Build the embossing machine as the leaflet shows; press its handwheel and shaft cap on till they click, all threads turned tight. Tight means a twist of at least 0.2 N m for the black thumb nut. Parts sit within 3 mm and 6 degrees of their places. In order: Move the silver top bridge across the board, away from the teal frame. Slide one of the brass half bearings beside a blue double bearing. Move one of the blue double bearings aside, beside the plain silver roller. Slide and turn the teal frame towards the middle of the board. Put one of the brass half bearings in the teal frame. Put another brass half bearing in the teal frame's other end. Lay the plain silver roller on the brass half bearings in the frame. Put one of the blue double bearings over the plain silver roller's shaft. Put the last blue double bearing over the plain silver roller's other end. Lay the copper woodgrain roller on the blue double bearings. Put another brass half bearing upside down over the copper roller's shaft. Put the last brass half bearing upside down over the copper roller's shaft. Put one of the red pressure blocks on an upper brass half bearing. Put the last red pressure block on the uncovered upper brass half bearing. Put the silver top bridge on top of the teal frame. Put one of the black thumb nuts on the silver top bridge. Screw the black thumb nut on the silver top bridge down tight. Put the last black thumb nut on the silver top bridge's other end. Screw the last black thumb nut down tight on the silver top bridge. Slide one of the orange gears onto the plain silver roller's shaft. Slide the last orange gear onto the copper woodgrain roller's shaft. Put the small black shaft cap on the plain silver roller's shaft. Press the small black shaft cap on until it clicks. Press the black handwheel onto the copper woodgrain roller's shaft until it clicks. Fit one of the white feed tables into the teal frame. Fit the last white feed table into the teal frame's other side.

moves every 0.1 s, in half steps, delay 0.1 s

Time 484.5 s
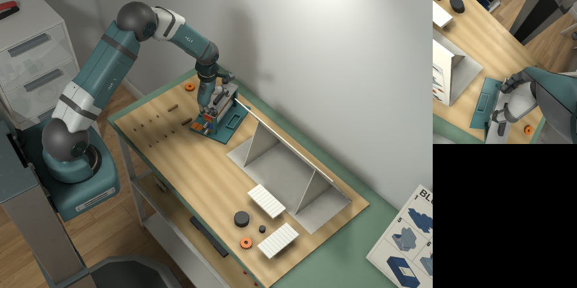C552 R499826550549580534434560454057t516509624i521581625m505582625e451702504

R504512487500612500500i501509500m499505501
R502512486500618500500i501510500m499506501
R497512484502620498500
R495512485502620498500i501511500m499507501
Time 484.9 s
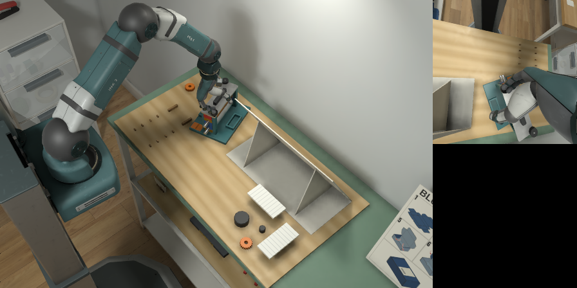C552 R500826546559580493420560508057t516509624i521581625m505582625e451704505

R492512487500620500500
R490512489500622500500i501512499m499507501
R487512492500622500500i501513499
R485512494500622500500m498508501
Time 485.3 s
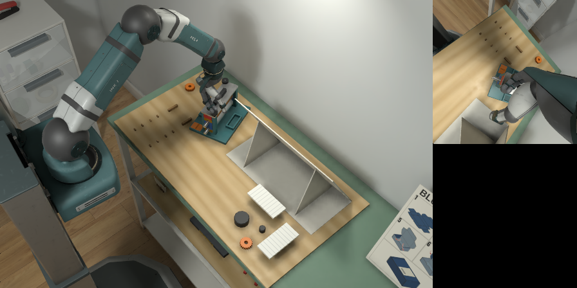C552 R497826542534580451454560565058t516509624i521581625m505583625e453705504

R486512498500620500500i501514499
R486512502500620500500
R487512506500622500500m499509501
R488512510498622502500i501515499
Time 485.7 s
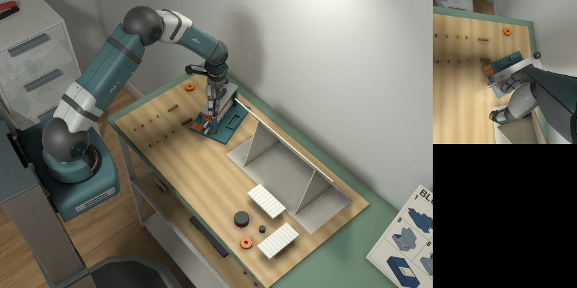C552 R492826541486580442520560578058t516509624i521582625m504583625e454705503

R490512512498620502500i501515500
R494512513498618502500
R496512515498618502500i502516499m499509501
R499512516498618502500i502516499m499509501
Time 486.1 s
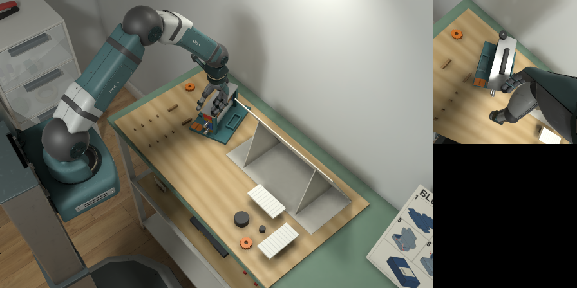C552 R489826545447580474572559536058t516509624i521582625m504583625e454703502

R503514516498618502500i502516499m499509501
R507514515498616502500i502516499
R508514513498616502500i502517499
R510514512500616502500m500509501
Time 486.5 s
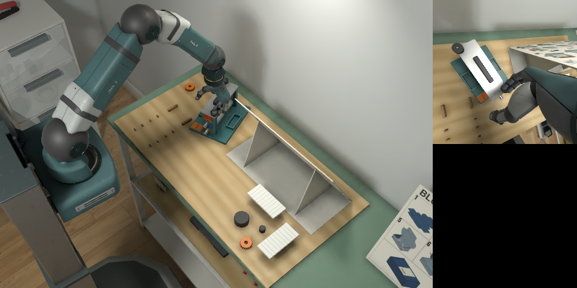C552 R489826550444580522575560471059t516509624i521583625m504584625e453701501

R513514508500614502500
R515514506498614502500i503517499m500509501
R517516503498616502500
R516516499500616502500
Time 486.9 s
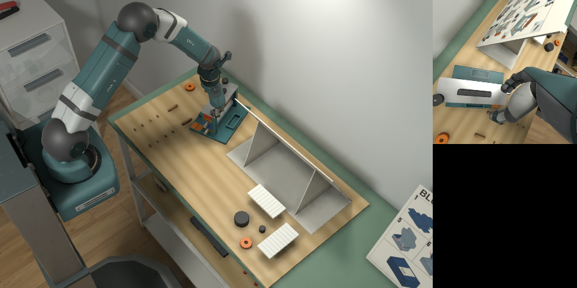C552 R493825553478580556530560426060t516509624i521584626m504585625e452700501

R515516495500614500500
R513516494500608500500i503517498
R509516494500570500500m500507501
R504516497500528500500
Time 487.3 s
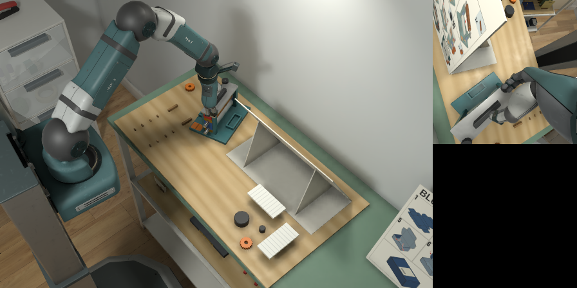C552 R498825552525580555467561427061t516509624i521584626m504586626e451701503

hold
R502516498500502500500i502516498m499506500
hold
R502514498t500507500i501503500m499497500
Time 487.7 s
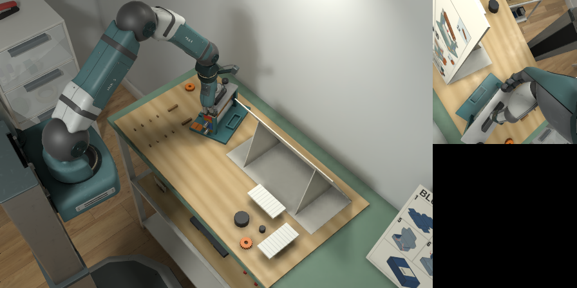C552 R498825552531580551459560432061t516509624i521585626m504586626e451701503

R502502498t500512500i500490500m500489500
R502490498i500488500m500488500
R502486500t500503500m500493500
R500492498502494498500t499502500m500495500
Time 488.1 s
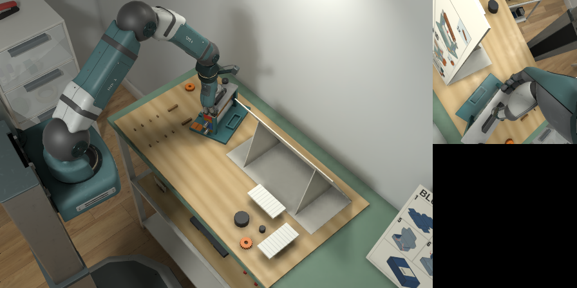C552 R499825552531580551458560432043t516519624i521577625m504577626e451700502

R499502494505466495500t500501500m500498500
R503508491508436488500t501514497i499491498m500495498
R504508489510420484500t500503500i500497500m500498500
R502506489507416481500t501512498i500492499m500495499
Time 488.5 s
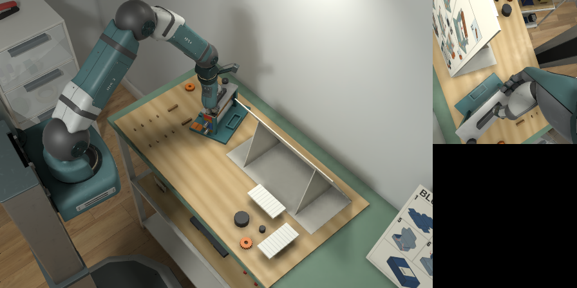C552 R498824551521577560478564426033t516523624i521570625m504572625e451698501

R503506491505416479500t499494501i500505501m500501501
R503506495502416477500t499494501
R504506497500416474500
R501504496499416472500i500502500
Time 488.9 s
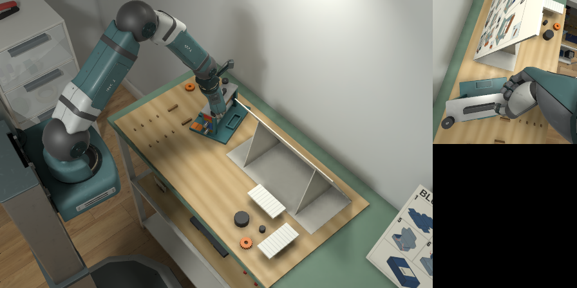C552 R498826550492574567532566432031t515525624i521570625m504571625e452697498

R501504496497416470500
R500502500493414469500
R498504500490414467500
R496502501490416465500
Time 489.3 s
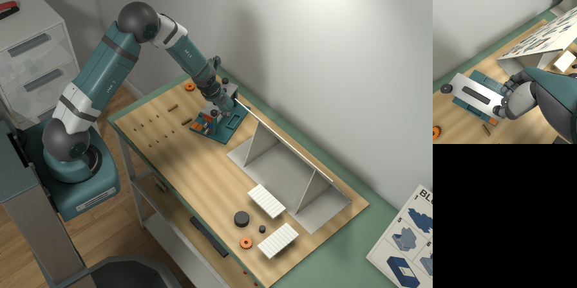C552 R497827549470579553578552465035t515522624i521572625m504571625e453697496

R496502501488416462500
R494502503485416460500
R490504504483416458500
R488504504481416457500
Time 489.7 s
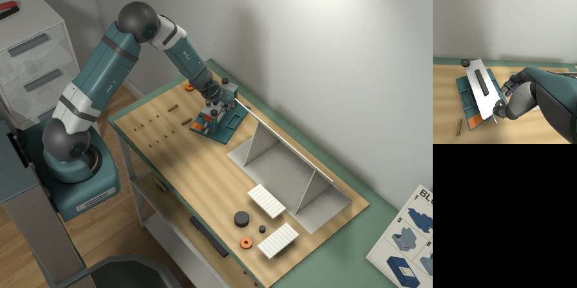C552 R496828548470592525595527517035t515522624i521572625m504571625e453696496

R488504502478416455500
R486504500478418453500
R486506498478420451500
R484506499478426453500
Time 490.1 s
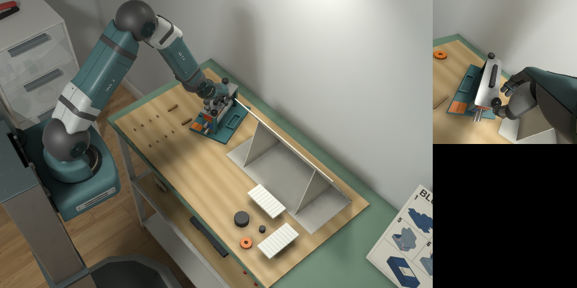C552 R495829547494600499574505567035t515522624i521572625m504571625e451696498

R490504500485454470500
R496502501494482487500
R500506500
R500510500
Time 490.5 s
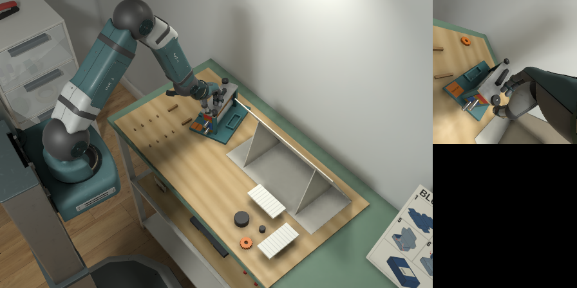C552 R494829547520598490546500589035t515522624i521572625m504571625e450696499

R498508500
R498504500
hold
hold
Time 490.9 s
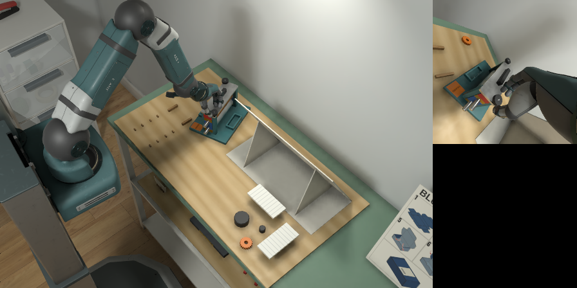C552 R494831547520598490546500589035t515522624i521572625m504571625e450697500

hold
R500508500500500500500
R500514500
R500516500
R500514500
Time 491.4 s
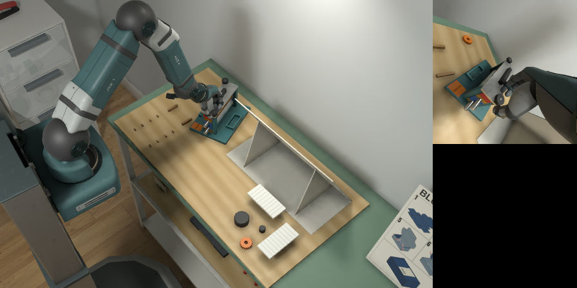C552 R494833547519598490546500589035t515522624i521572625m504571625e451699501

hold
R500506500
hold
R500506500t500505500i501497501m500495500
hold
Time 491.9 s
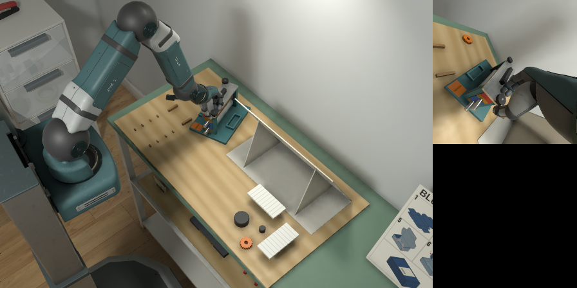C552 R494834547520598491546499589034t515522624i520570625m504571625e451700501

Rt500505500i501496500m500494500
Rt500504500i501494500m500494500
Rt500504500m500494500
Rt500499500i500494500m500494500
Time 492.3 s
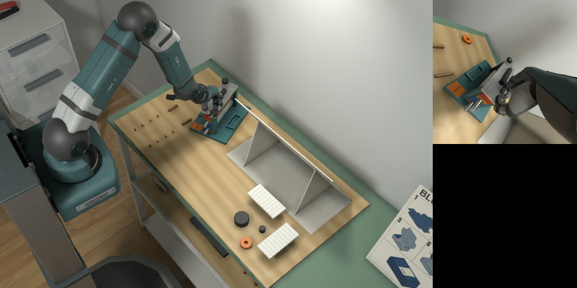C552 R494833547520598491546499589024t515527624i521567626m504564626e451700501

Ri500493500m500497500
Ri500493499m500500499
Ri500492499
Ri500492499
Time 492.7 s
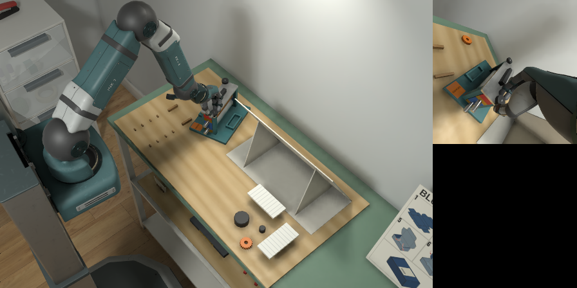C552 R494833548520598491546498589022t515525625i521563626m504561626e451700501

Rt501508498i500494498m500497499
Rt502521494i499486494m500492497
Rt503531489i499479491m501489496
Rt504533487i499478490m501488495
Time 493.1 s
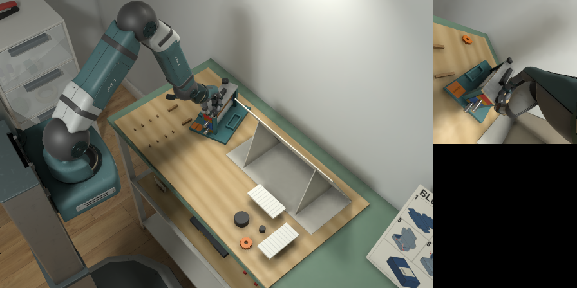C552 R494833548520598491546499589017t515528624i521560625m504560625e451700501

hold
hold
hold
Ri494482492m500488495
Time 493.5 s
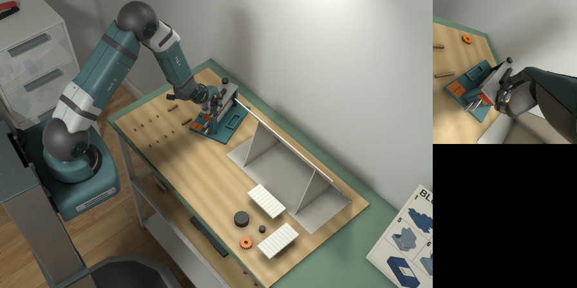C552 R494833547520598491546499589014t515529624i526557624m504560625e451700501

hold
R499506496498502502500
R503506493501510508500
R505504493506520513500i501479491m502487494
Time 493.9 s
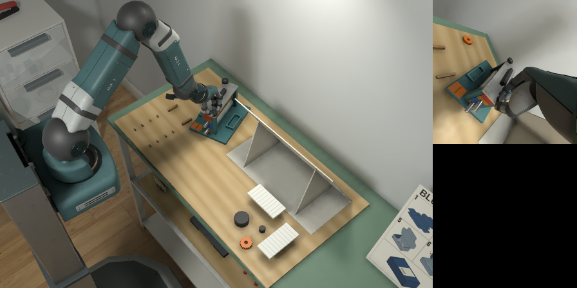C552 R494834548519598491547499588016t515529624i519559625m503561625e451700501

R505504493509526517500
R503504493509526517500
R503504495511526516500
R501506496511526514500
